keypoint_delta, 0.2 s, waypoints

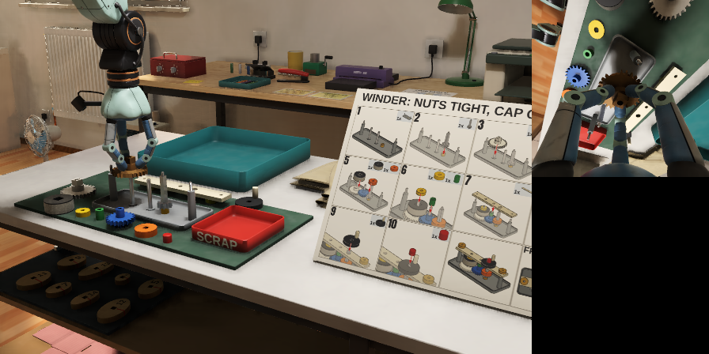R -271 356 1195, 0 100 0, 54 1 84, 20, tips 0 -18 147, 15 8 147, -16 9 146. Base. Camera 460, 0 31 95, 100 1 0

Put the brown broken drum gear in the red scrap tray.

R501496500508501512491501487t500509496i488493493m511494494
